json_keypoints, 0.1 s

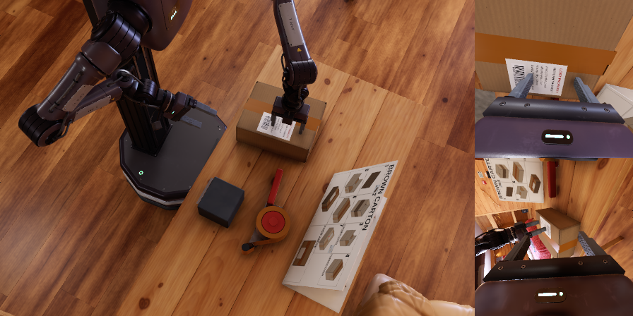R 269 -166 180, 85 18 -50, -49 -10 -87, 99. L 516 -58 118, 0 -7 -100, 100 7 -1, 84. Base. Camera 665 -877 1624, -16 39 -91, 93 38 0
{"right": {"points": [167.4, -187.2, 240.3, 298.3, -160.0, 231.9, 240.1, -172.0, 128.8]}, "left": {"points": [515.9, -49.4, 237.2, 567.4, -54.4, 117.1, 463.9, -61.6, 117.9]}, "base": [0.0, 0.0, 0.000]}

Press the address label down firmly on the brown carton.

{"right": {"points": [168.1, -187.2, 240.2, 298.9, -160.0, 231.8, 240.7, -172.0, 128.7]}, "left": {"points": [519.6, -48.1, 233.4, 572.0, -53.3, 113.7, 468.4, -60.4, 113.7]}, "base": [-0.1, 0.1, 0.000]}
